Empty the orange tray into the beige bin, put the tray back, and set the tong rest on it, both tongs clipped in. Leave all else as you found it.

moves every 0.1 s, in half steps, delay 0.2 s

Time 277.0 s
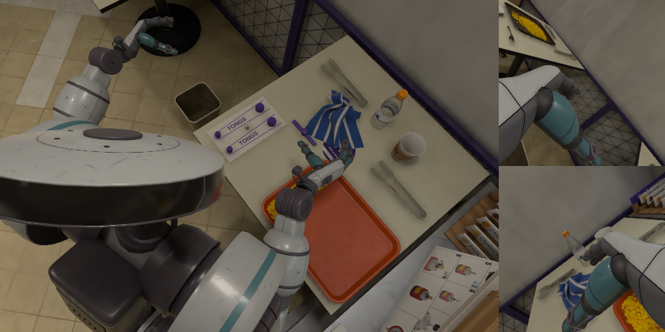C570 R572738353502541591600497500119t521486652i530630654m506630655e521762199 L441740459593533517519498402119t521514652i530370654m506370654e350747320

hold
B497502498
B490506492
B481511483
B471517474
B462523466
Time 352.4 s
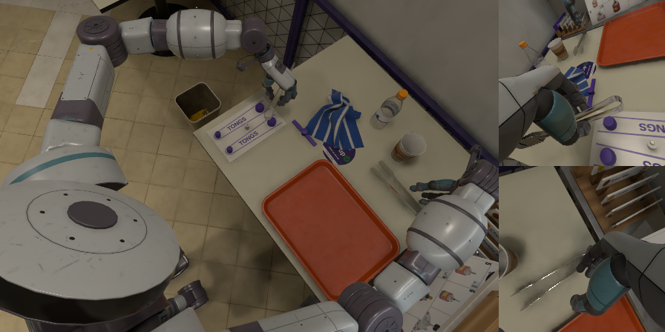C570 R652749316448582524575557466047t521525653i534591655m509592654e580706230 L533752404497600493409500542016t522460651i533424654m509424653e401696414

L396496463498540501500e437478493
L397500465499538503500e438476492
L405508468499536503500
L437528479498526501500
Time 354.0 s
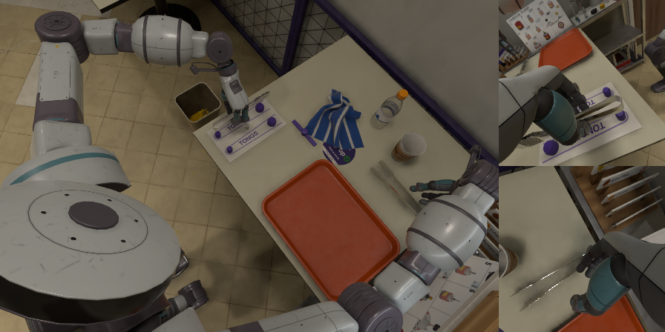C570 R652750316448582524575557466047t521525653i534591655m509592654e580706230 L496762392494600496438500579016t522460651i533424654m509424653e377691411

L497526499504500494500
L499524498505500496500
L499522498505500496500
hold
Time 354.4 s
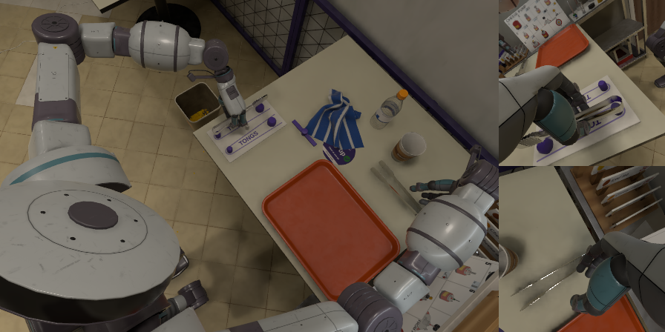C570 R652750316448582524575557466047t521525653i534591655m509592654e580706230 L495769392498600498438500579016t522460651i533424654m509424653e375692410

hold
hold
L500506500
R498498505 Lt503483495i499510497m499508497
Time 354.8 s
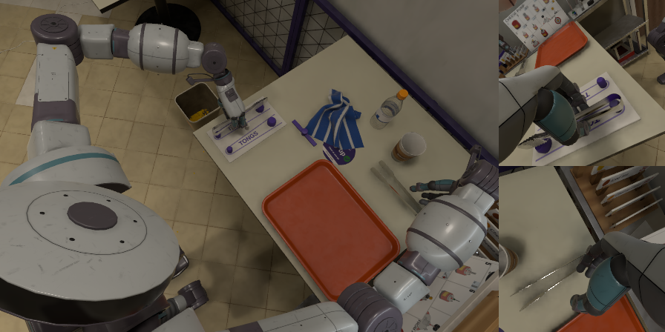C570 R652750316448582524575557466047t521525653i534591655m509592654e580706230 L495771392500600500438500579016t522461651i533425654m509424653e375692410

R491486527502498499500 Lt501494499i500503499m500503499
R480472552504496498500 Lt500501500i500499500m500499500
R471458574505496497500
R466450583505496497500 Lt500500499i500499500m500499500
R464446588505494497500 L500508500497500504500i500499500m500499500
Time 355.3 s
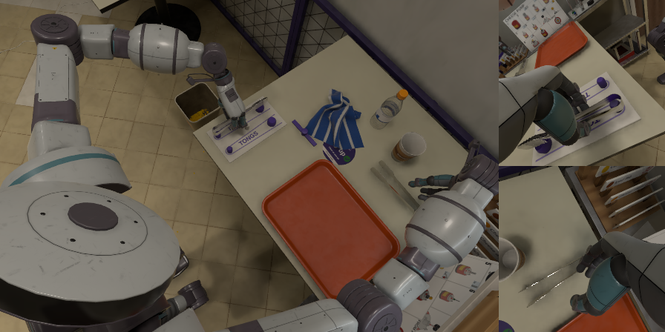C570 R650747321448582524575557468047t521525653i534591655m509592654e579705233 L495771391500600500438500579018t522463652i533424654m509424653e374692410

R465444585507494497500 L503510501495500507500t500501500i500498500m500498500
R466440583508494498500e493464550 L504512503495500507500t500506500i500491500m500492500
R467438580508494498500 L504510503495500507500t500511501i500486500m500487500
R467430575510492497500 L501508502496500506500t501516501i500483500m500484500
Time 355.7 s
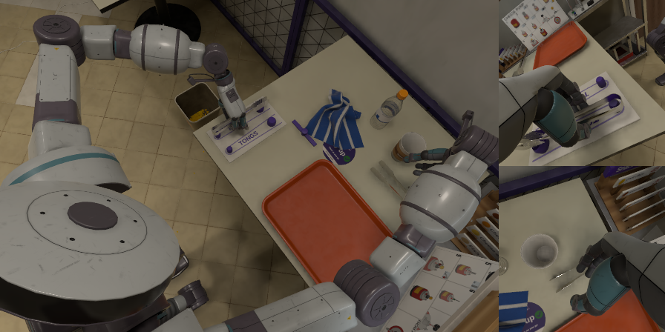C570 R642736339449582526578557473047t521525653i534591655m509592654e578701245 L495772391498600498438500579024t521465652i533421654m509420654e376693410

R467426571510492497500 L501506502495500504500t501514501i500489500m500486500
R471418560512492497500 Lt500506500i500495500m500494500
R472412553512490497500e495456527 Lm500500501
R477408535513490498500e505446506 L500500500t500498500
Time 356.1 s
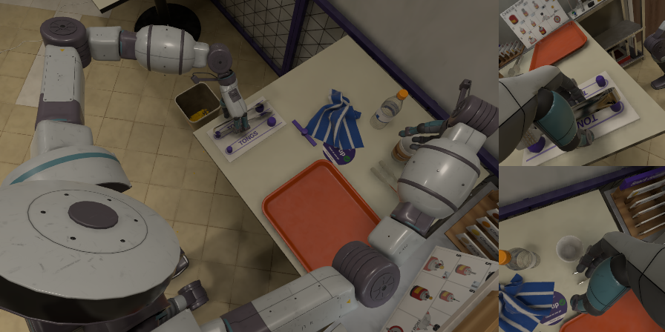C570 R636722355448581528580558481047t521525653i534591655m509592654e576693255 L496774392494600495438500579056t522480653i533404654m509403654e379695410

R482402522515488499500e509446496 L500494500
R490414503513490500500e512458483 L500470500m500501500
R497434493511492499500e514464478 L502440499e493474503
R500466491e510478480 L511420495500496500500
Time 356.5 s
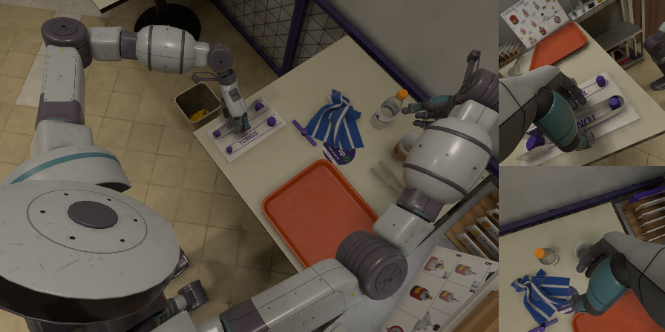C570 R631702363447579531582557493047t521525653i534591655m509591654e576682258 L496774392493600494438501579057t522481653i534403654m509403655e379695410

L523416489501492502500
L552444475501484502500
L585472464500478500500
L601494456498474501500
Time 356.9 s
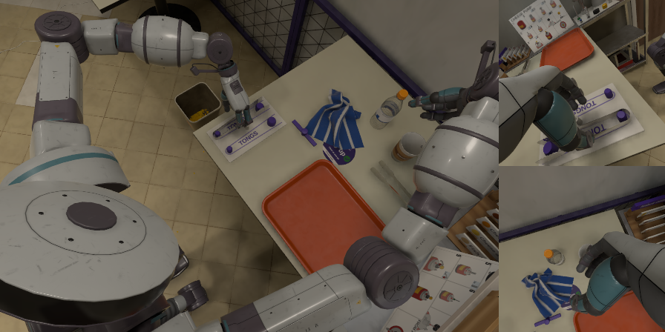C570 R630693362447578533582557498047t521525653i534591655m509591654e578677254 L498759391493600494436500577057t522480653i534403654m509404655e378691411

L604500453500472500500e575528508
L603502451499470498500e576526506
L601500452499470498500e577526503
L602502453499470498500e584526500
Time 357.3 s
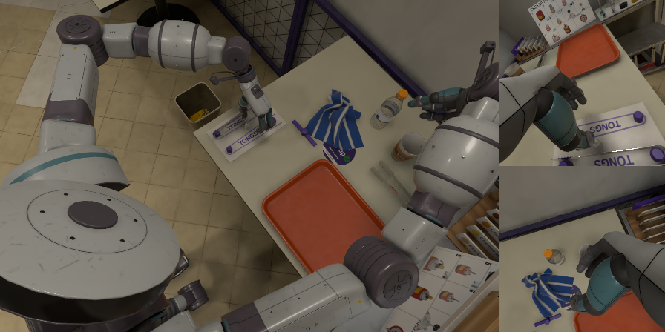C570 R630694363447578533582557498047t521525653i534591655m509591654e578677254 L517756382493600493423499564057t522480653i534403654m509404655e392696413

L605502454501470497500
L604504453501472497500
L603504451502472499500
L601502452502470499500
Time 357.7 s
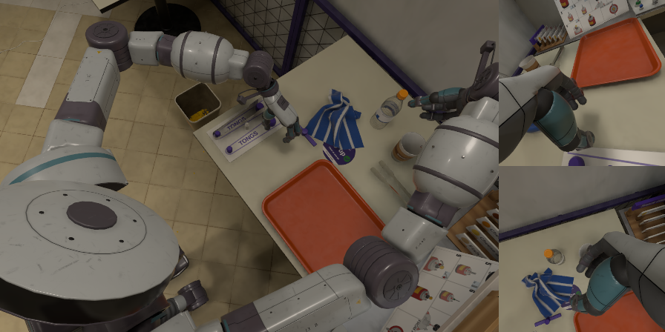C570 R630693363447578533582557498047t521525653i534591655m509591654e578677254 L538756373495599491411500546057t522480653i534403654m509404655e410702413

L601502452501470497500
L601502452501472497500e595518477
L604504453501472497500e600516472
L604504453501470497500e602516467
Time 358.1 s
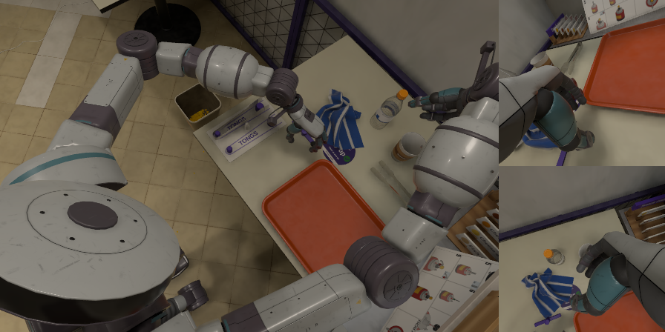C570 R630693362447578533582557498047t521525653i534591655m509591654e578677254 L560756363497599490404500527057t522480653i534403654m509404655e429707410

L603504451500470500500
L604502453502470499500
R500498500 L602504453502470499500
L601504452501470497500
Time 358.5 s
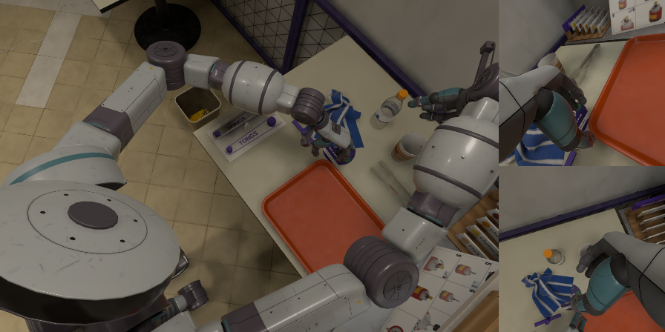C570 R630693363447578533582557498047t521525653i534591655m509591654e578677254 L582757353499599489400499506057t522480653i534403654m509404655e451710403

L603502451501472497500e599506437
L603504451502472499500e599500433
L604504453502470499500e600498426
L601506452502470499500e596500418
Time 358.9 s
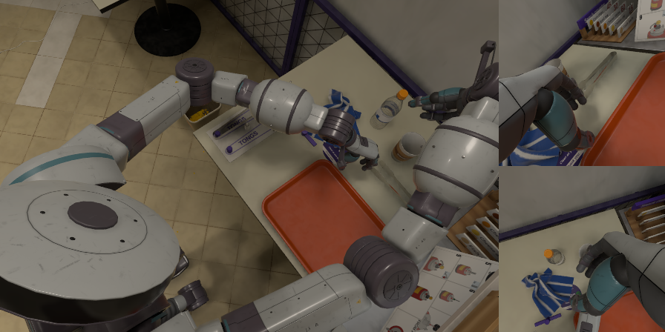C570 R630693363447578533582557498047t521525653i534591655m509591654e578677255 L603757343501599489401499485057t522480653i534403654m509404655e472713391

L602502453502470499500e595494412
L603504451502472499500e594488404
L603506451502470499500e590482397
L603504451504470498500
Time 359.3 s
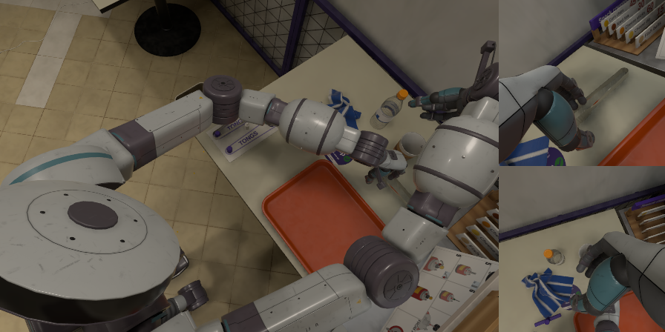C570 R630693363447578533582557498047t521525653i534591655m509591654e578677255 L625757333503599489406499465057t522480653i534403654m509404655e492712374

L599506453504472498500e584462384
L582506458504476498500e573446398
L563502470503480496500e557438420
L535500485
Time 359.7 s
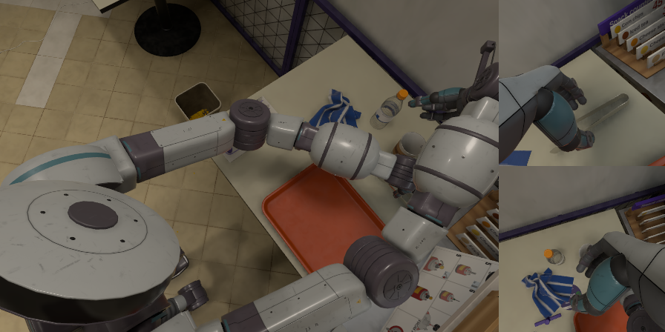C570 R630693363447578533582557498047t521525653i534591655m509591654e578677255 L646759323504599490416499446057t522480653i534403654m509404655e512706351

L513500498501496497500
hold
hold
hold
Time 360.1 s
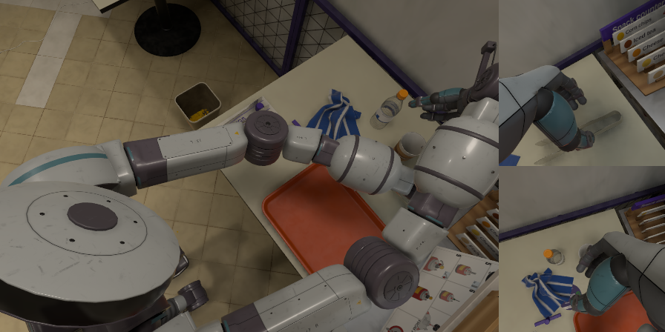C570 R630693362447578533582557498047t521525653i534591655m509591654e578677255 L655758319506599492421500439057t522480653i534403654m509404655e519698340

hold
L502500499
R501500497 L502500499
hold
